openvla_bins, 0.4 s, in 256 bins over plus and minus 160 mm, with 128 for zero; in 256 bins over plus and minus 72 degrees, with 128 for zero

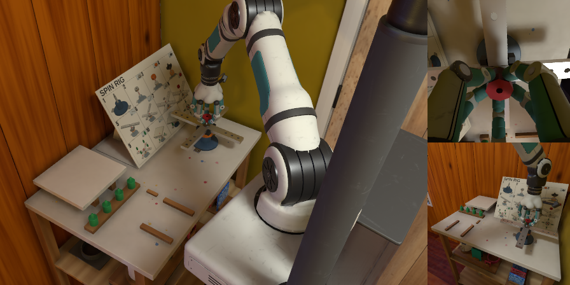R -25 -92 1394, -7 76 64, 4 65 -76, 28, tips 0 -21 146, 21 -7 146, 13 18 146, -13 18 146, -20 -6 146. Base. Camera 952, 7 -76 -65

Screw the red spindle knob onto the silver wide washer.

128 129 129 128 128 128 21 128 128 128 129 129 127 128 127 127 128 129 128 128 127 128 128 128 128
